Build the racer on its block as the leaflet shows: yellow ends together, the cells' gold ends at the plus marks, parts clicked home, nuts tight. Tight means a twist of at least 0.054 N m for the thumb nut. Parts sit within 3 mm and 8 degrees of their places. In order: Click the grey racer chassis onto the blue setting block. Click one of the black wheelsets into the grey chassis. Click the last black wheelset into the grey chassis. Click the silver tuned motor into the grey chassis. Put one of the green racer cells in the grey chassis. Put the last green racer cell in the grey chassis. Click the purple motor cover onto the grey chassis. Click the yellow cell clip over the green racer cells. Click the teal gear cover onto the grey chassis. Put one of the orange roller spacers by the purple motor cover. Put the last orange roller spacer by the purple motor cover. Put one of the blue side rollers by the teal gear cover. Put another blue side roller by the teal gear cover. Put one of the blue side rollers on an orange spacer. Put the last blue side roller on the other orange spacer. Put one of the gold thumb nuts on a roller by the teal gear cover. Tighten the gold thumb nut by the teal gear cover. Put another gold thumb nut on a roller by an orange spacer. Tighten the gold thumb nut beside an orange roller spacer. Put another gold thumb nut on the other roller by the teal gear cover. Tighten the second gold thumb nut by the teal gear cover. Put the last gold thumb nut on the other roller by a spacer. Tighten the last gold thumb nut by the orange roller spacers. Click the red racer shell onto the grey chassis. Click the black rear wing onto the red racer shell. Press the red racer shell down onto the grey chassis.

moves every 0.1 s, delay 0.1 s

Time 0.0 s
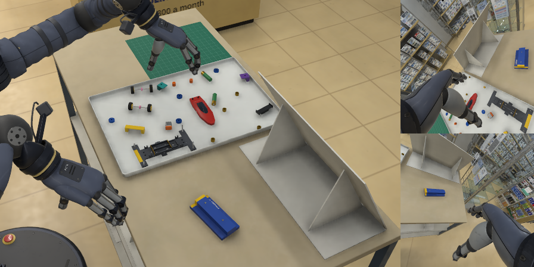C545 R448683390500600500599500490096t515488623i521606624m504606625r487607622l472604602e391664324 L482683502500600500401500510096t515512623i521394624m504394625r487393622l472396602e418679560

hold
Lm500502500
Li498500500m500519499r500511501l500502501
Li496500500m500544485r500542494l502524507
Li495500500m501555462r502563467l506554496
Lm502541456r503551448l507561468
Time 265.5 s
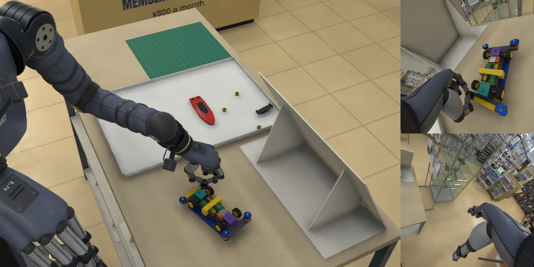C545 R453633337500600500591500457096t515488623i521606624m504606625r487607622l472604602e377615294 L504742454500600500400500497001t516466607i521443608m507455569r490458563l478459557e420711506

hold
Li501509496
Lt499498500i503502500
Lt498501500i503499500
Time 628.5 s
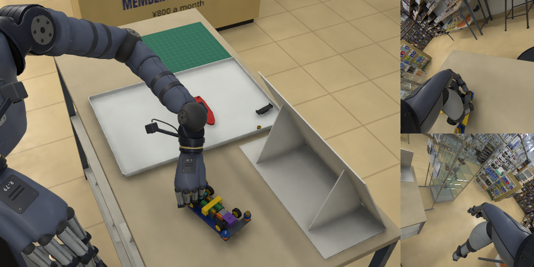C545 R453633337500600500590500457096t515488623i521606624m504606625r487607622l472604602e377615294 L490742439500600500508500600001t518465605i518443608m506457568r490460560l479460555e449682526

Lm500500497r500499497l500499498
hold
Lm500499498l500499498
hold
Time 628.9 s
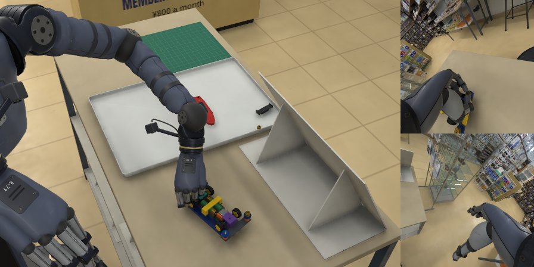C545 R453633337500600500590500457096t515488623i521606624m504606625r487607622l472604602e377615294 L490742439500600500508500600001t518465605i518443608m506456564r490459557l478459551e449682526

Lr499499499l500499499
hold
hold
Lm500499499r500498499
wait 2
Lt501496498i501502498m500501502r500501501l500500501
Lt500502500i500496500m500501503r500502502l500501502
Li500495500m500501503r500502503
Lt500502500m500500503r500501503l501501502
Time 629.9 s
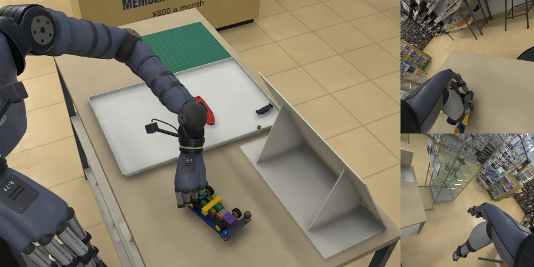C545 R453633337500600500590500457096t515488623i521606624m504606625r487607622l472604602e377615294 L490742439500600500508500600001t518465605i519442607m506456564r490458557l478458552e449682526

Lt501501500i499498500
Lm500500502r500500502l501500502
Li499501500
Lt501498499i501504499m500500501
Lt500494498i501509498m500500501r500500501
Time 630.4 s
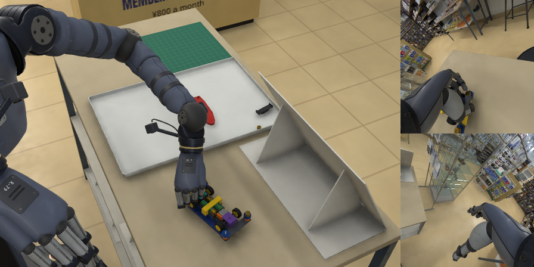C545 R453633337500600500590500457096t515488623i521606624m504606625r487607622l472604602e377615294 L490742439500600500508500600005t519467605i518438608m506456568r490459561l479459555e449682526

Lt500491497i502511497
Lt498493498m500500501l500500501
L500500500m500500501
Lt498492497i502508496
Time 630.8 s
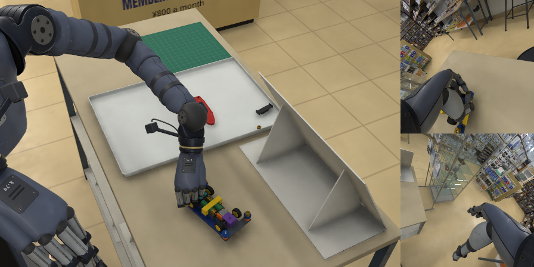C545 R453633337500600500590500457096t515488623i521606624m504606625r487607622l472604602e377615294 L490741439500600500508500600001t519465605i519442608m506456569r490459561l479459555e449682527

Lt497492497r500500501
Li502509496m500500501
Lt496491496i502509496
Lt496490496
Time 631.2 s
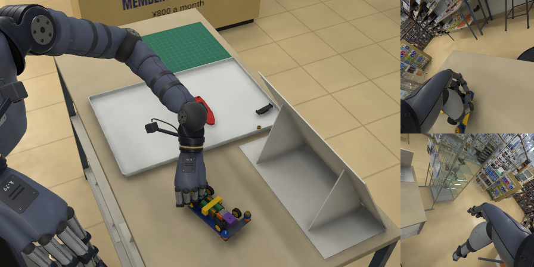C545 R453633337500600500590500457096t515488623i521606624m504606625r487607622l472604602e377615294 L490741439500600500507500600000t518465606i521442608m506456570r490459562l478459556e449682527

Li500509496
Li499509496
Lt494498499i503502499
Lt492500499i505499499
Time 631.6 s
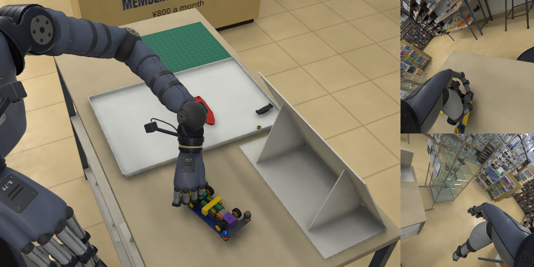C545 R453633337500600500590500457096t515488623i521606624m504606625r487607622l472604602e377615294 L490741439500600500507500600000t516464606i524443609m506456570r490459562l478459556e449682527

Lt492501499
Lt499502500i500496500
L500499500t505503500i495495500
Lt509503500i491496500
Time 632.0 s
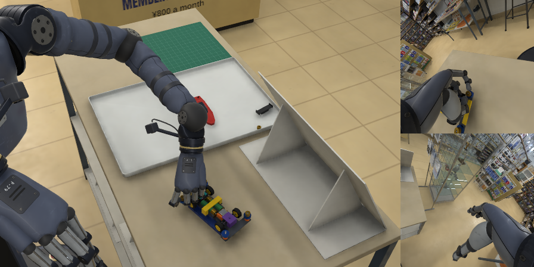C545 R453633337500600500590500457096t515488623i521606624m504606625r487607622l472604602e377615294 L490742439500600500508500600001t509465605i527441608m506456570r490459562l478459556e449682526

Lt509502500i491497500
Lt506499499i495502499
Lt502496498i499507498
Lt501492497i502510497
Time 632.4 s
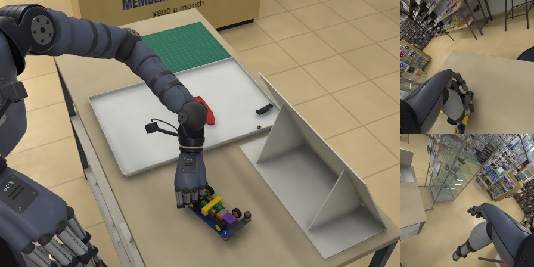C545 R453633337500600500590500457096t515488623i521606624m504606625r487607622l472604602e377615294 L490741439500600500508500600004t519466605i518439608m506456570r490459562l478459556e449682527

Lt499492498i502510497
hold
Lt498492497
hold
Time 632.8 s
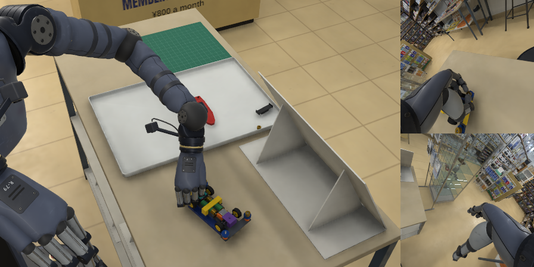C545 R453633337500600500590500457096t515488623i521606624m504606625r487607622l472604602e377615294 L490741439500600500507500600000t519465606i519442608m506456570r490459562l478459556e449682527

Lt497492496i502509495
Lt496491496
Li502509496
Lt497490496
Li501510496
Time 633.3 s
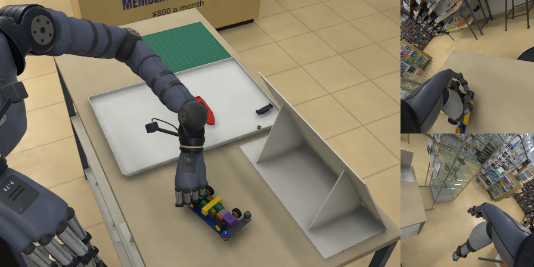C545 R453633337500600500590500457096t515488623i521606624m504606625r487607622l472604602e377615294 L491741439500600500507500600000t515464606i522443608m506456570r490459562l478459556e449682527

Lt495498499i503503499
Lt494500498i504500499
Lt494501499i503498499
Lt497502499i501496500
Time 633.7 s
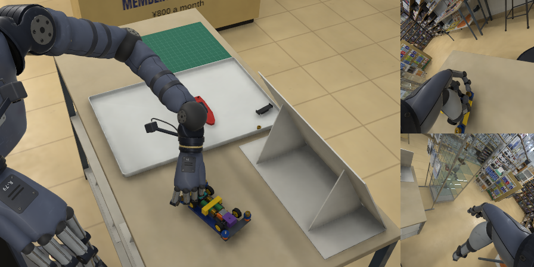C545 R453633337500600500590500457096t515488623i521606624m504606625r487607622l472604602e377615294 L490741440500600500508500600000t510463605i527444608m506456570r490459562l478459556e449682527

L500499500t503503500i497496500
Lt508503500i493496500
Lt510502500i491497500
Li494500500
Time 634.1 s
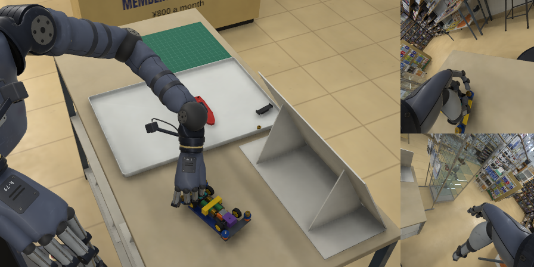C545 R453633337500600500590500457096t515488623i521606624m504606625r487607622l472604602e377615294 L490741440500600500508500600004t514467605i523439608m506456570r490459562l478459556e449682527

Lt504497499i498504499
Lt501493498i500509498
Lt500491497i501510497
Lt498493498
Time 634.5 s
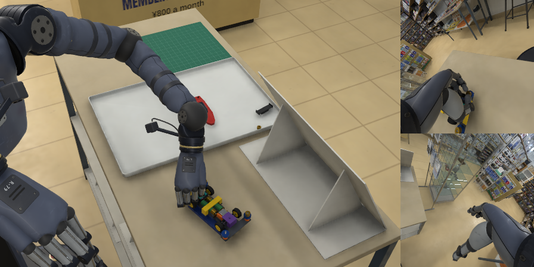C545 R453633337500600500590500457096t515488623i521606624m504606625r487607622l472604602e377615294 L490741439500600500508500600001t519465605i518442607m506456570r490459562l478459556e449682527

Li502508496
L500501500t498492497
Lt497492496i502509495
Li502509496
Lt497491496
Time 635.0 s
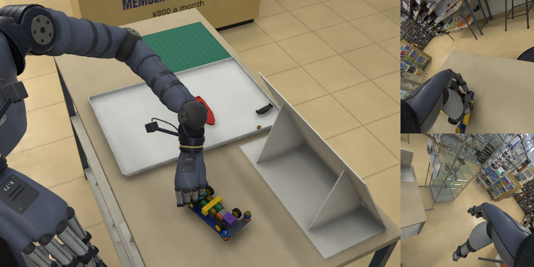C545 R453633337500600500590500457096t515488623i521606624m504606625r487607622l472604602e377615294 L490741439500600500507500600000t517464606i520442608m506456570r490459562l478459556e449682527

Li502509496
Lt497490496i501509496
Li501510496
Lt494499499i503502499
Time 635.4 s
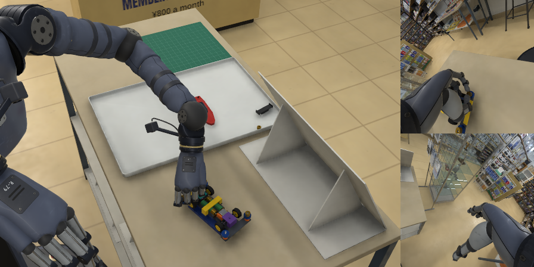C545 R453633337500600500590500457096t515488623i521606624m504606625r487607622l472604602e377615294 L490741439500600500507500600000t515464607i523443609m506456570r490459562l478459556e449682527

Lt493501499i504499499
Lt495502499i502497499
Lt500503499i499495500
L500499500t506503499i494495500
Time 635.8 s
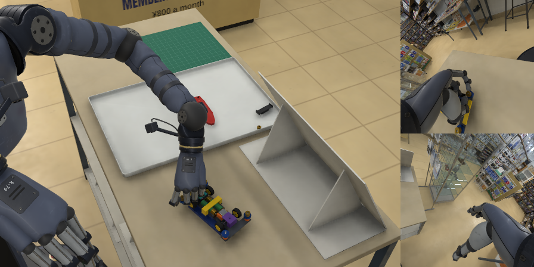C545 R453633337500600500590500457096t515488623i521606624m504606625r487607622l472604602e377615294 L490741439500600500508500600001t508465605i527442608m506456570r490459562l478459556e449682527

Lt510503500i491496500
Lt509501500i493499500
Lt505498499i496503499
Lt502494498i500507498
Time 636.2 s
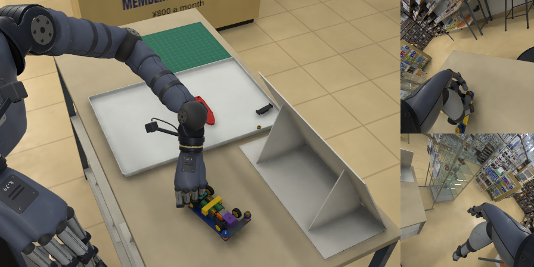C545 R453633337500600500590500457096t515488623i521606624m504606625r487607622l472604602e377615294 L490741439500600500508500600004t519467605i518439608m506456570r490459562l478459556e449682527

Lt500492498i501510497
Lt499493498i502509497
hold
Lt498498500
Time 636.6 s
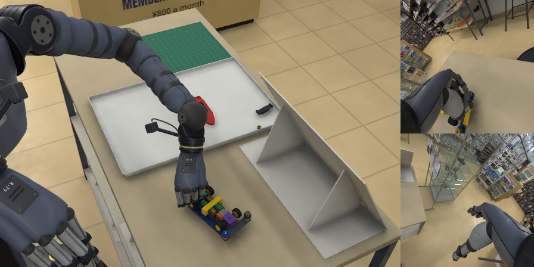C545 R453633336500600500590500457096t515488623i521606624m504606625r487607622l472604602e377615294 L490741439500600500508500600000t518459602i519444607m506456570r490459562l478459556e449682526

Lt498499500
Lt498499500i501506497
Lt498499500i502506497
Lt498498500i502507497
hold
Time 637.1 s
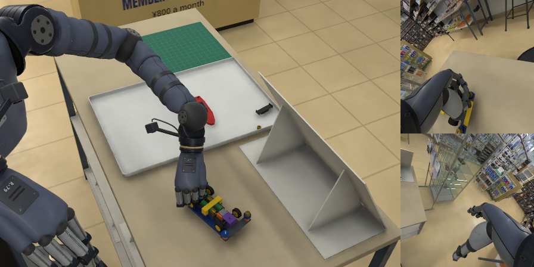C545 R453633336500600500590500457096t515488623i521606624m504606625r487607622l472604602e377615294 L490741439500600500508500600000t515457603i521445607m506456570r490459562l478459556e450682526

hold
Lt500500501i500504497
Lt497504501i501500499
Lt495508502i503496500
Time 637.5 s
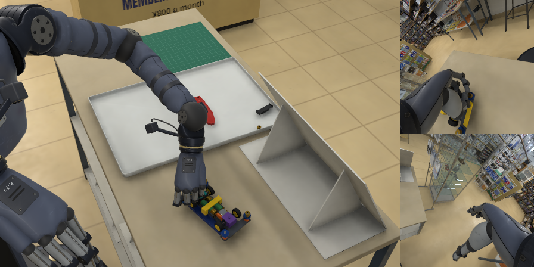C545 R453633336500600500590500457096t515488623i521606624m504606625r487607622l472604602e377615294 L490741439500600500508500600000t514457603i523446607m506456570r490459562l478459556e449682526

Lt495508502i503494501
Lt499506501i501494501
Lt503504500i497496500
Lt507504500i494497500
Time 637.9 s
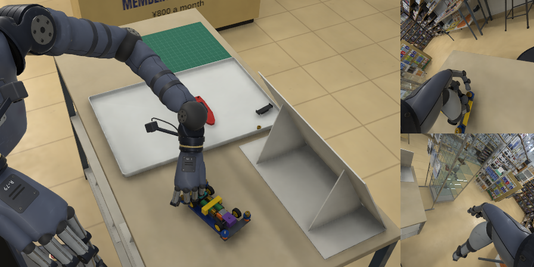C545 R453633337500600500591500457096t515488623i521606624m504606625r487607622l472604602e377615294 L490741440500600500508500600000t510464605i526441608m506456570r490459562l478459556e449682527

Lt507502500i493498500
Lt499500500i500499500m500500501
Lt501502501i498499500m500500504r500500502l500500501
Lt501502502i498499500r500501503l500500502
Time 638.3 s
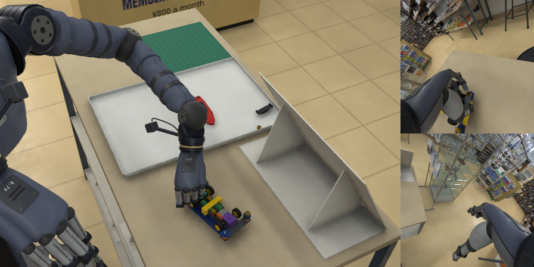C545 R453633337500600500590500457096t515488623i521606624m504606625r487607622l472604602e377615294 L490741440500600500508500600005t515467605i521438608m506456571r490459562l478459556e449682527

Lm500500503r500501503
L500502500r500500502
L500505500t501497500i500503500r500500501l501502502
Lt500495500i500505500
